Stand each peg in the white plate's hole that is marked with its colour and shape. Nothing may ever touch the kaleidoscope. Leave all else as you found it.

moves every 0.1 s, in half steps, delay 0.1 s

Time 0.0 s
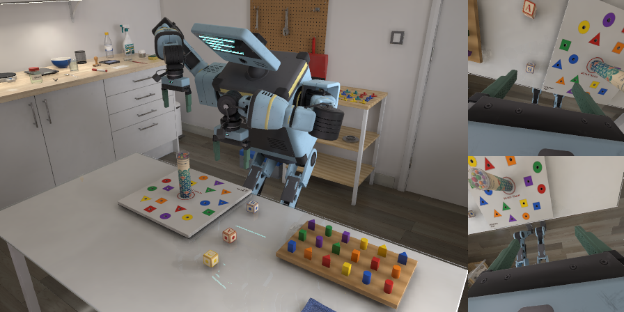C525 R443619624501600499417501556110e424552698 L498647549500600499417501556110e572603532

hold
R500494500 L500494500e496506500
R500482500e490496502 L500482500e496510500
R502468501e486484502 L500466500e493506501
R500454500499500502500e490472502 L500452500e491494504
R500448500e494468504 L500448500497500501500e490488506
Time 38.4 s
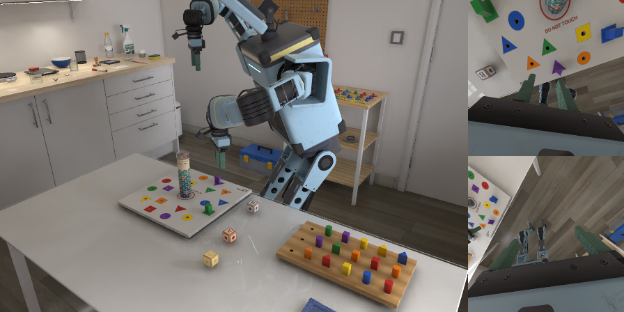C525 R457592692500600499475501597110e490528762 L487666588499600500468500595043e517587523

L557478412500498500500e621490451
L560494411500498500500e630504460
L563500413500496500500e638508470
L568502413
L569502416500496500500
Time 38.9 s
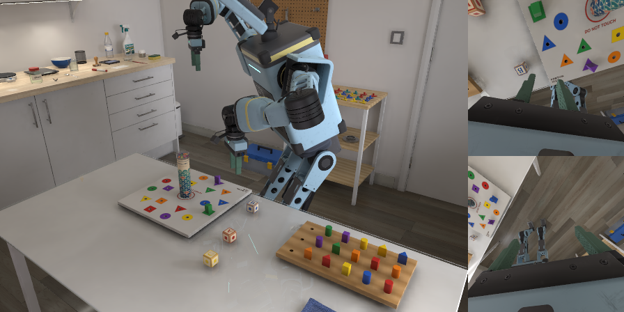C525 R457592692500600499475501597110e491528762 L504662564499600501465499594043e551585511

L571502417
L572500418498496499500
L572500419
L572502419500496500500e624518546
L572502419e614516554
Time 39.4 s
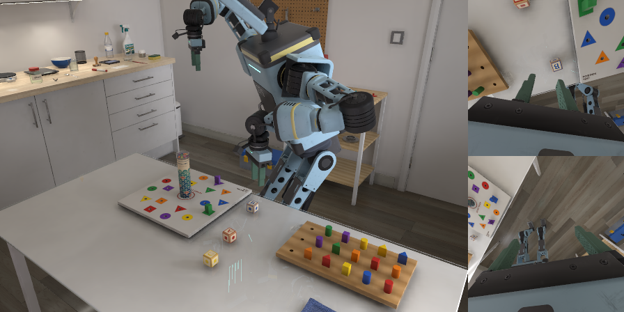C525 R457592692500600499475501597110e491528762 L523662542500600500463500593043e591589515

L573500420500496500500e601508557
L573500420e584502555
L572502419500496500500e570502553
L572502419e556502548
L572500419498498499500e546502543
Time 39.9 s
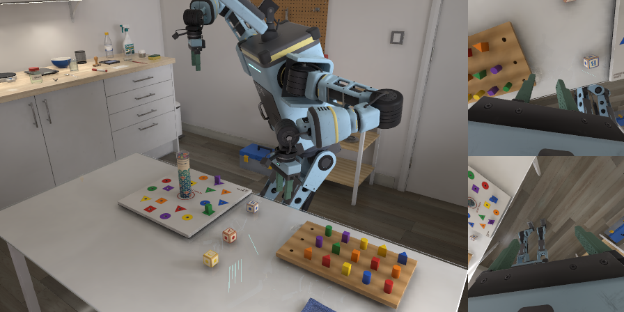C525 R457592692500600499475501597110e491528762 L543662520500600501459499591043e616591530

L572502419498496499500
L569510420
L563522422499498502500e516500517
L555540436500498500500e507512508
L540554451498498499500
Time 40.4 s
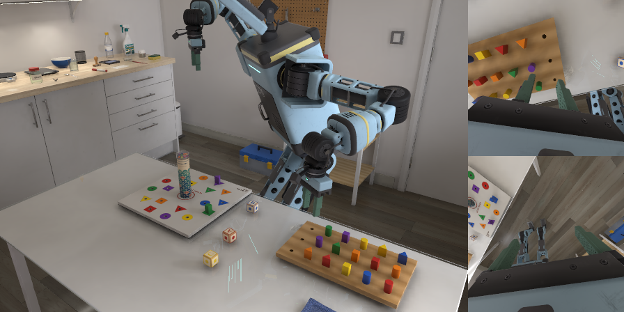C525 R457591692500600499475501597110e491528762 L562665499500600501457499590043e625591539

L523558467498498499500
L513552482
L505538494
L501526498
L498512499
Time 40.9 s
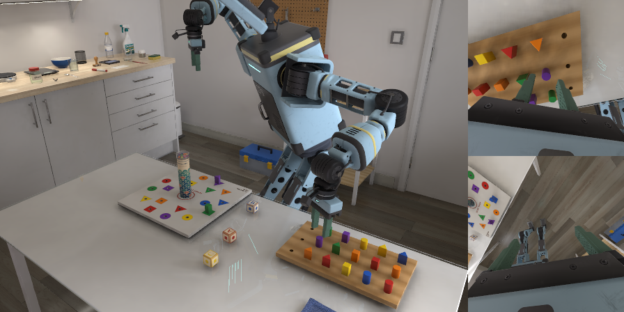C525 R457592692500600499475501597110e491528762 L567678493500600501457499590043e623594537

L500504500
hold
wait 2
L503514504e501510503
L504528504
L503534504
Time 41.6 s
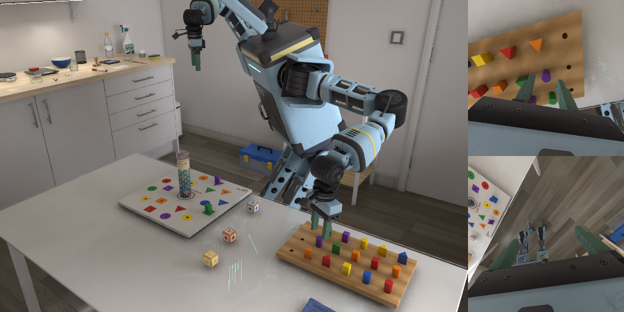C525 R457592692500600499475501597110e491528762 L567680493500600500457500590043e622595537

L500530500
L500524500
L500516500
L500508500
hold
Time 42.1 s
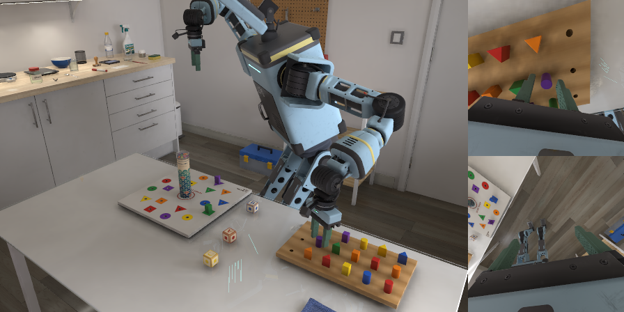C525 R457592692500600499475501597110e491528762 L567687494500600500457500590043e621596536

hold
L500500500500500500460
L500500500500500500460
L500500500500500500463
hold
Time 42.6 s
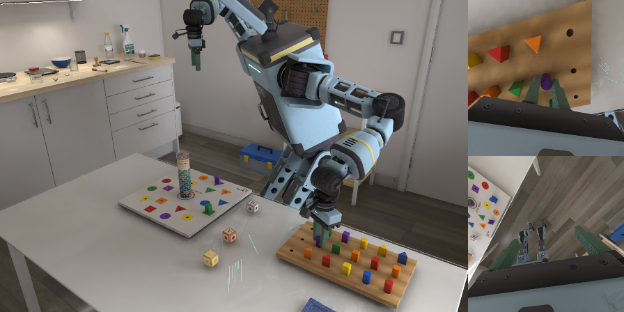C525 R457592692500600499475501597110e491528762 L567688494500600500457500590020e621596535

hold
hold
L500480500
L497456501e513490511
L486438506e513490511
L467430513e504488502
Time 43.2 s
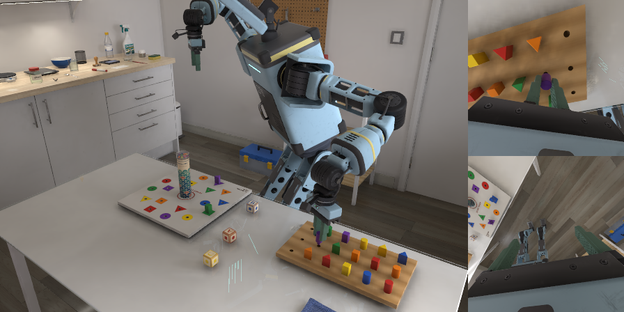C525 R457592692500600499475501597110e491528762 L567682494500600500457500590020e622595537

L442436522500502500500e486486484
L419450529e470492470
L403468532501504498500e454500457
L397484536
L396492538
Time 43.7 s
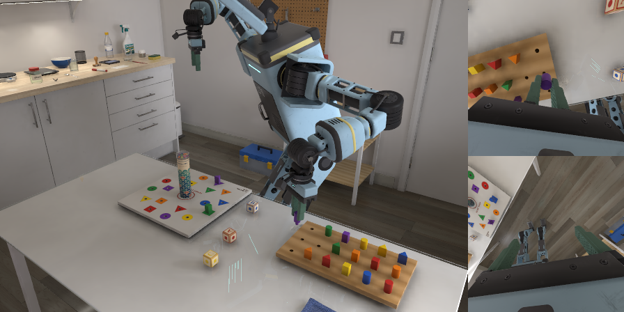C525 R457592692500600499475501597110e490529762 L544668502501600500458500591020e613593528

L394496537500504500500
L395500535
L395500535502504501500
L397500536
L397500536499504502500
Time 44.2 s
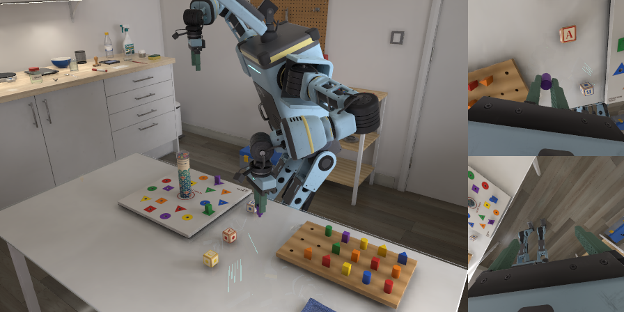C525 R457592692500600499475501597110e491528762 L519668510501600501461500592020e594590517

L397498536
L397498536500504500500e388478478
L394498537500504500500e383474488
L394496534
L396502538500502500500
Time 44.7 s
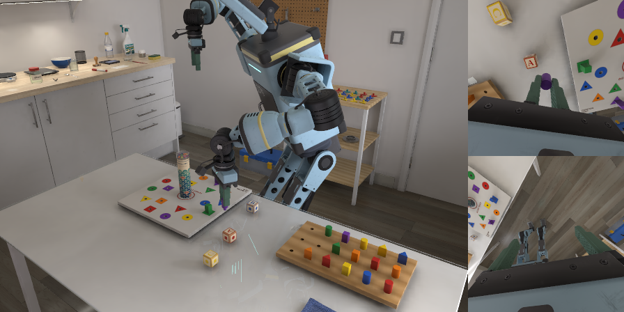C525 R457592692500600499475501597110e491527762 L490668520500600500464500593020e565585510

L397498536500504500500
L394498537499504502500e393490522
L397498536499504502500e396492529
L394498537e399498537
L400500535502502501500e405506542
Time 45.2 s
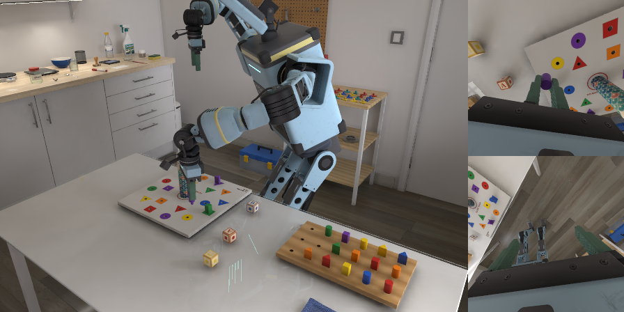C525 R457592692500600499475501597110e491528762 L462668530501600500467500594020e535583515

L405504533501502503500e412508546
L419514529499502502500
L435520523
L454526515
L477528506
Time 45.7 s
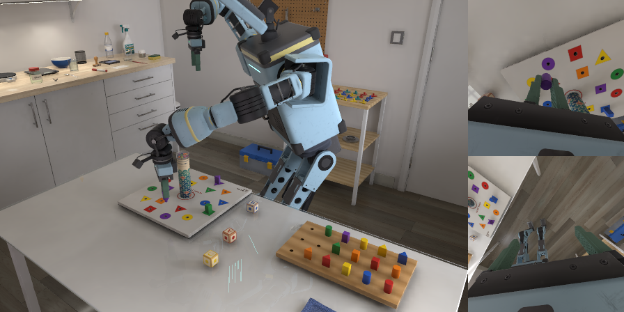C525 R457592692500600499475501597110e491528762 L440671537500600500468500595020e512586526

L490522502
L498512499
hold
hold
L502500501
hold
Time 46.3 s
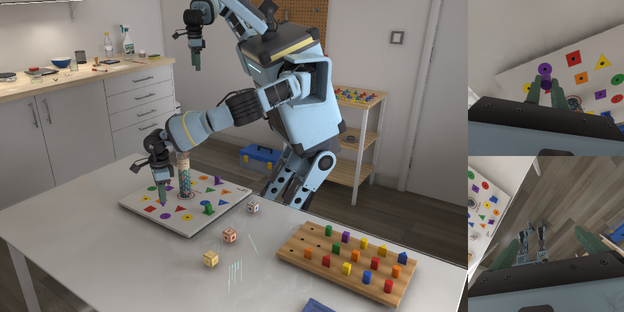C525 R457592692500600499475501597110e491528762 L438675538500600500468500595020e509589529

hold
hold
L501514498
L503528499
L504536500
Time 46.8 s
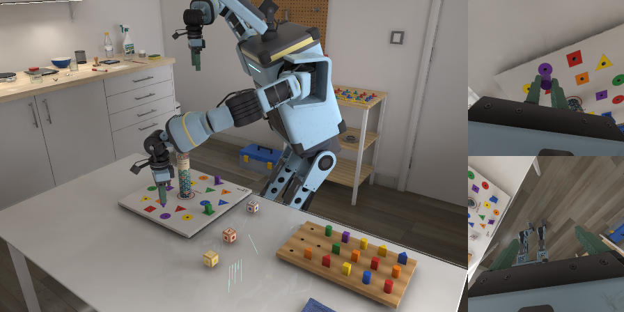C525 R457592692500600499475501597110e491528762 L439677538500600500468500595020e509590529

L503534499
L501532498
L500524500
L500520500
L500518500e492504507
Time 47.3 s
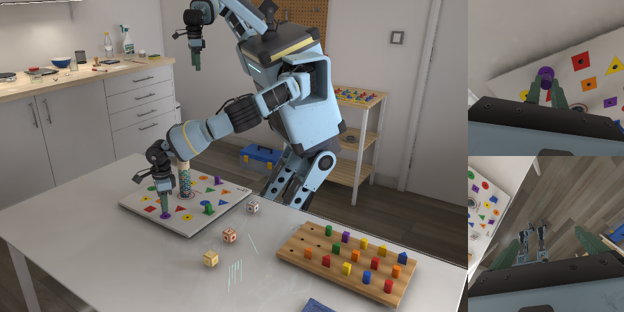C525 R457592692500600499475501597110e491528762 L439686538500600500468500595020e508595531

L500520500
L500518500
L500514500
hold
hold
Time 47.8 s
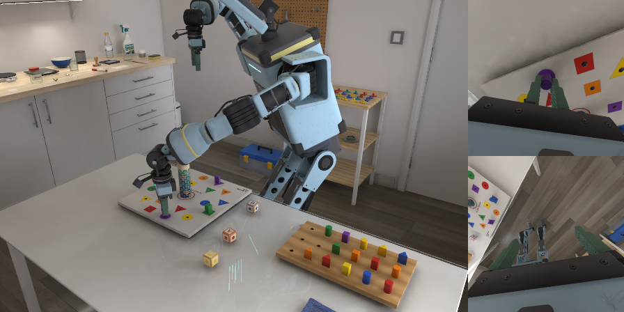C525 R457592692500600499475501597110e491528762 L439689538500600500468500595020e507596532

hold
L500506500500500500522
hold
hold
hold
hold
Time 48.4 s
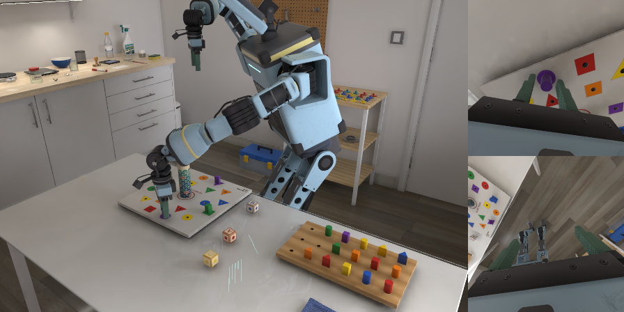C525 R457592692500600499475501597110e491528762 L439690538500600500468500595042e507597532

hold
hold
L500478500
L503454499
L513434493
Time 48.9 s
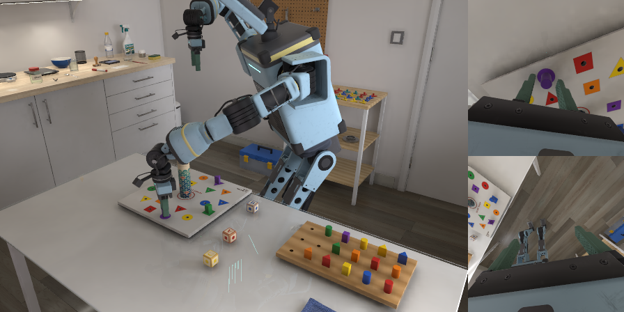C525 R457592692500600499475501597110e491528762 L439686538500600500468500595042e507596532

L527426487
L548426475e555450456
L569434465
L587454456501498498500
L596474452
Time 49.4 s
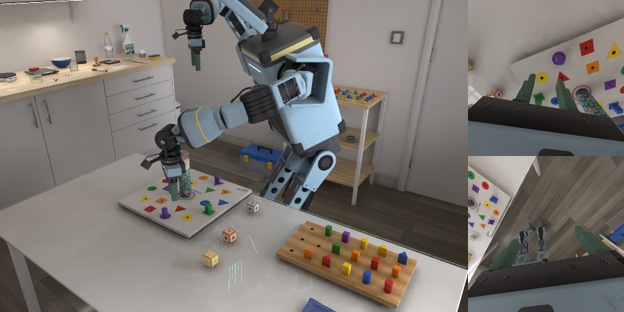C525 R457592692500600499475501597110e491527762 L451668531499600500468500595042e520584522

L598490451501498498500
L599498449501498498500
L599502449501496498500
L599502449
L599502449500498500500
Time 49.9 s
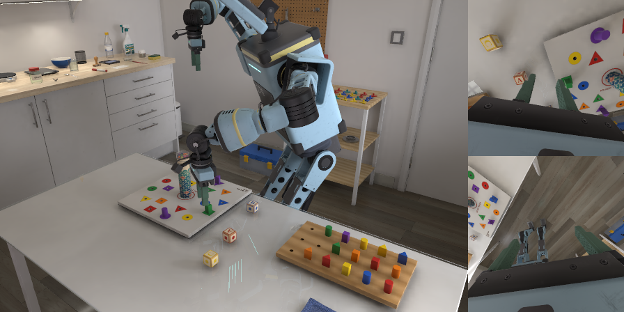C525 R457592692500600499475501597110e490528762 L478666518500600500465500594042e547583511

L599502449500496500500
L599500449
L598500451500498500500
L598502451500498500500
L598502451501496498500e590520525
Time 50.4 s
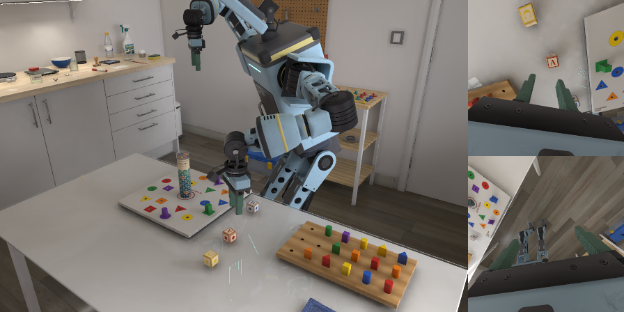C525 R457592692500600499475501597110e491527762 L505666504499600500463500593042e576587511

L597502448e587526528
L597502448500498500500
L598500451500496500500
L599502449
L597504448500498500500e560512532
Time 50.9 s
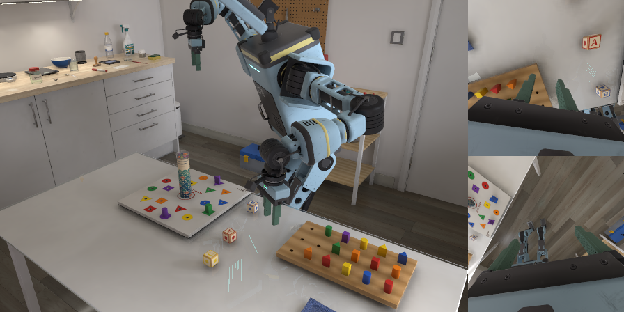C525 R457592692500600499475501597110e491528762 L532666491500600501460499592042e599592519

L594510451498498499500e551514532
L584524457498498499500e537510525
L570538463500498500500e523506516
L549544473500498500500e510506507
L529544483e502504501
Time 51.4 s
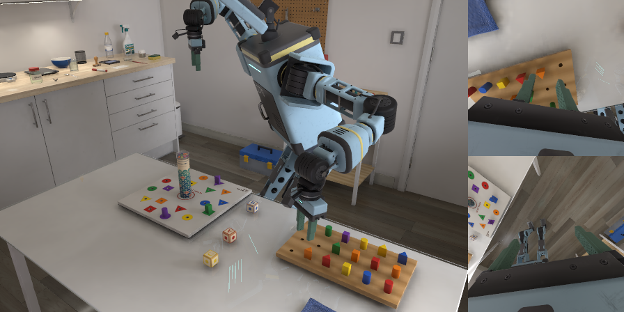C525 R457592692500600499475501597110e491527762 L555673479500600501459499591042e611595527

L513538493e497504496
L504526497e494506499
L500514500e498504499
hold
hold
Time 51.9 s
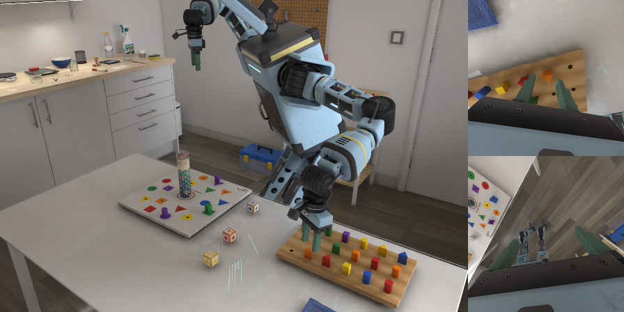C525 R457592692500600499475501597110e491528762 L557679478500600500459500591042e610596526

hold
hold
L503512504500504500500
L502526505500506500500
L501532503
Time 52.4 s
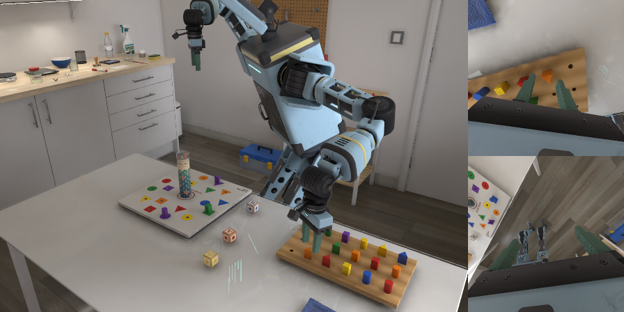C525 R457592692500600499475501597110e491528762 L557681479500600500460500592042e610596526

L500532500500502500500
L500526500
L500516500
L500508500
hold
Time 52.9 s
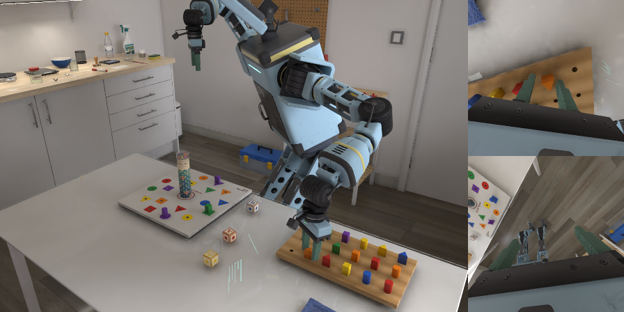C525 R457592692500600499475501597110e491528762 L557688479500600501462500592042e608596525

hold
L500500500500500500460
L500500500500500500460
L500500500500500500460
hold
hold
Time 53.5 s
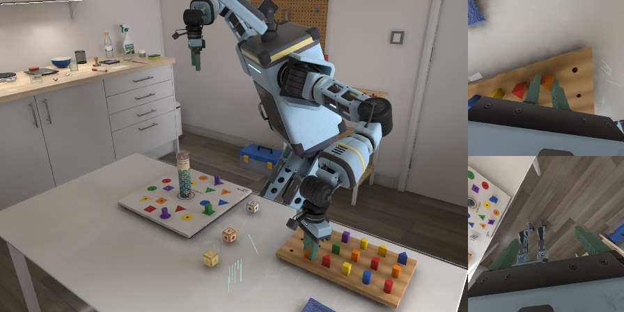C525 R457592692500600499475501597110e491528762 L557688479500600500462500592021e607597525

hold
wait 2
L500480500
L498458504
L493440514e526496515
L484432528e522494518
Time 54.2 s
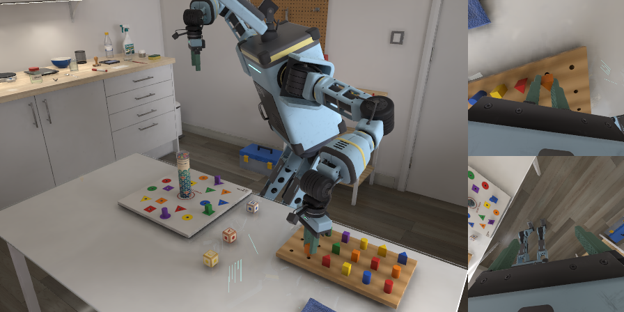C525 R457592692500600499475501597110e491528762 L557682479500600500462500592020e609596525

L469438549500502500500e520494514
L456450570e510494507
L448466581501502498500e502494501
L445482587e494498495
L442494589e484498487
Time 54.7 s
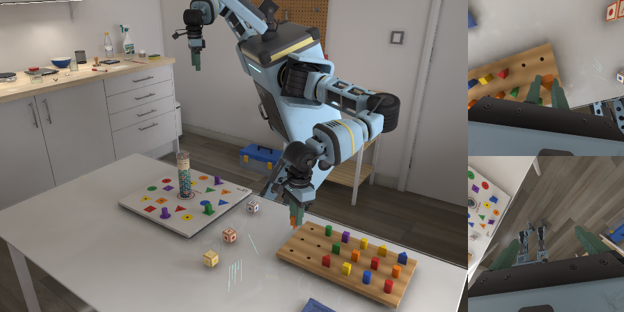C525 R457592692500600499475501597110e491528762 L546668496501600499463501593020e613594529

L439498590502502501500e474494480
L442502589e465496476
L442500589501504498500e459496471
L442500589e448496470
L442500589
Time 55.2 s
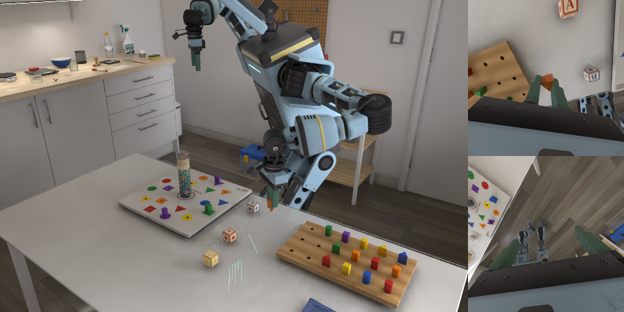C525 R457592692500600499475501597110e491528762 L529668522501600500465501594020e603593521

L443500588500502500500
L443500588
L442500589
L442500589502502501500
L441500591
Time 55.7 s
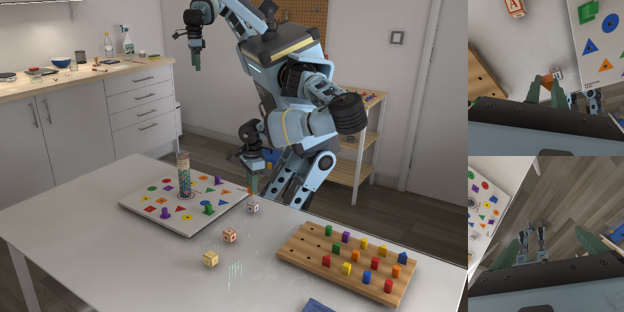C525 R457592692500600499475501597110e491528762 L514668544500600499466501594020e583589513

L442498589500502500500
L442500589500502500500
L444502586500502500500
L447506579
L454512569e397500527
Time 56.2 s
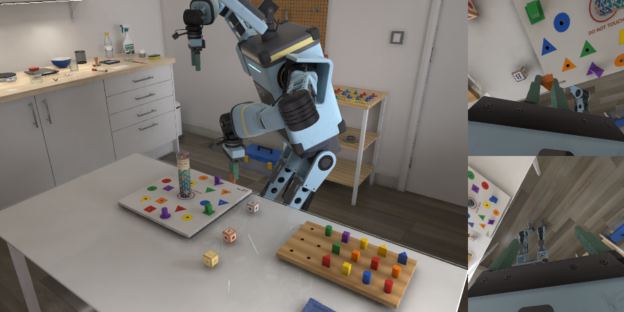C525 R457592692500600499475501597110e491528762 L499669568500600499468501595020e547586511

L464522554
L475526537
L487526521
L495522506
L500512500500502500500
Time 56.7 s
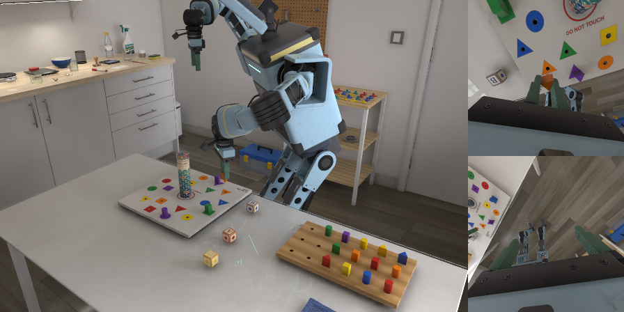C525 R457592692500600499475501597110e491528762 L492675579500600500468500595020e528588518

L501504498
hold
hold
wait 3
L499520502
L498540504
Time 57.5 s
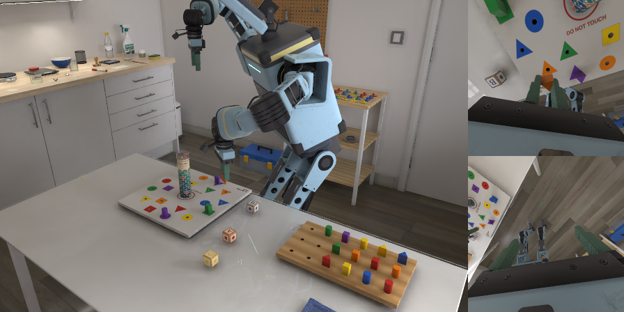C525 R457592692500600499475501597110e491528762 L491676579500600500469500595020e527589518

L499544502
L498536499
L500528500e491508504
L500520500
L500518500
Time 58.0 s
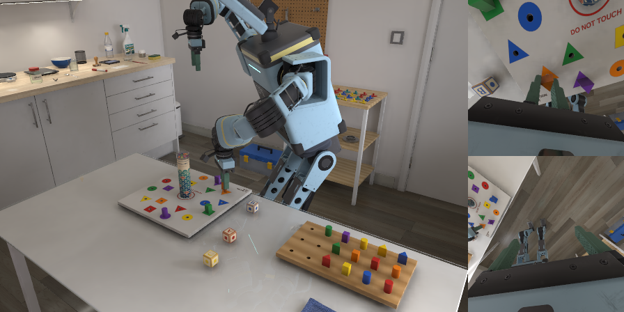C525 R457592692500600499475501597110e491528762 L491686579500600500469500595020e524594520

L500520500
hold
L500506500
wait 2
L500506500500500500522
hold
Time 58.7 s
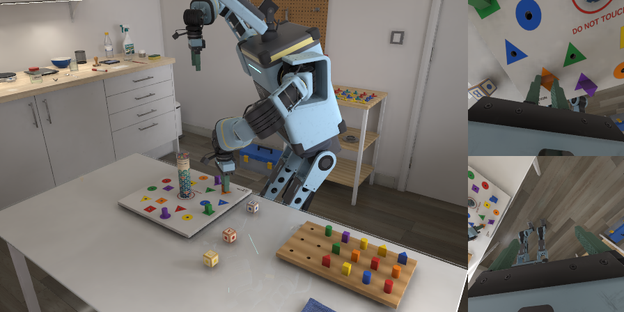C525 R457592692500600499475501597110e491528762 L492688579500600500469500595020e524595520

hold
hold
hold
hold
L500478500
L502454496
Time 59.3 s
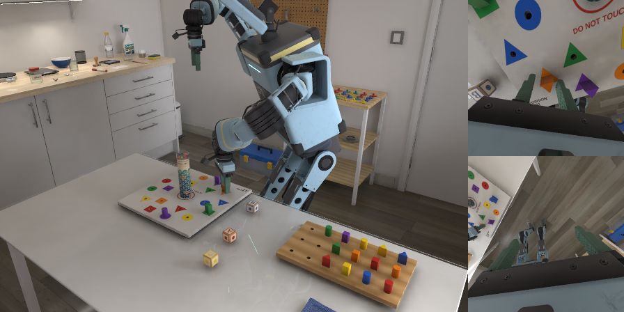C525 R457592692500600499475501597110e491528762 L492689579500600500469500595042e523595520

L508434484
L521428470
L538432452500498500500e584462466
L553442435500496500500e617470462
L567462424e638488470
